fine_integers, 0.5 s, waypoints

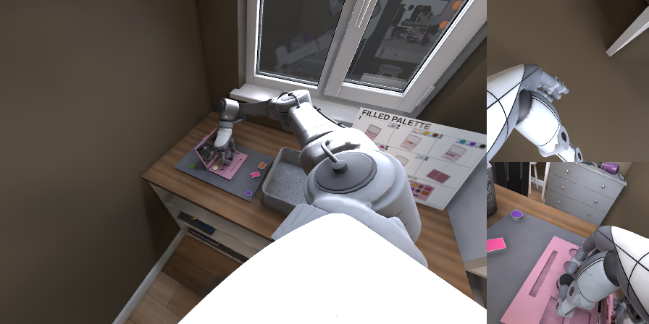R 557 -400 835, -26 -8 -96, -29 96 0, 10, tips 17 32 122, 18 68 123, 7 48 71, -11 45 63. L 451 425 1298, 89 -39 -23, -35 -92 18, 104, tips 9 10 133, 25 -112 135, 6 -113 135, -11 -113 131. Base. Head -44 48. Camera 111 -54 1450, 48 -46 -75, -69 -72 0
55667,-40033,83478,4272,-28337,584,997,1667,3208,12183,1806,6836,12347,718,4813,7143,-1106,4533,6323,45087,42545,129844,21990,-2454,16692,10370,877,987,13310,2491,-11248,13484,648,-11253,13532,-1138,-11327,13128,0,0,0,-7659,8433

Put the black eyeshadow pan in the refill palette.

55740,-40028,82583,4269,-28322,667,582,1668,3518,12086,1808,6602,12260,720,4821,6975,-1108,4531,6333,45060,42482,129872,21976,-2449,16690,10370,877,986,13311,2492,-11248,13484,648,-11251,13532,-1140,-11326,13128,-7,-4,12,-7648,8430
